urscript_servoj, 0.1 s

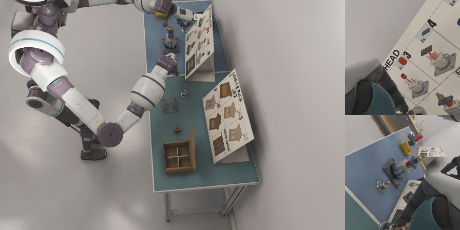R joints 73 43 -53 108 77 -58 -48, 716 -53 136, 42 10 -90, -3 99 10, 0, tips 21 43 153, 24 68 155, 9 56 78. L joints 84 39 -55 107 25 -99 35, 799 218 233, 11 41 -91, -99 5 -10, 0, tips 23 -44 154, 25 -68 155, 9 -55 79. Torso joints 493. Base. Camera 592 -1161 1393, 5 53 -84, 100 -9 0
servoj([1.2768, 0.7467, -0.9255, 1.8829, 1.3440, -1.0110, -0.8389]) # right
rq_move(255) # right
set_thumb([0.021, 0.043, 0.153]) # right
set_index([0.024, 0.068, 0.155]) # right
set_middle([0.009, 0.056, 0.078]) # right
servoj([1.4682, 0.6727, -0.9605, 1.8655, 0.4358, -1.7195, 0.6177]) # left
rq_move(255) # left
set_thumb([0.023, -0.044, 0.154]) # left
set_index([0.025, -0.068, 0.155]) # left
set_middle([0.009, -0.055, 0.079]) # left
set_torso([0.493])
set_base([0.000, 0.000, 0.0000])

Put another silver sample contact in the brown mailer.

servoj([1.2747, 0.7500, -0.9233, 1.8854, 1.3472, -1.0087, -0.8411]) # right
set_thumb([0.022, 0.052, 0.151]) # right
set_index([0.026, 0.059, 0.152]) # right
servoj([1.4701, 0.6707, -0.9625, 1.8676, 0.4334, -1.7246, 0.6183]) # left
set_thumb([0.025, -0.053, 0.151]) # left
set_index([0.026, -0.059, 0.152]) # left
set_base([-0.004, -0.013, -0.0788])
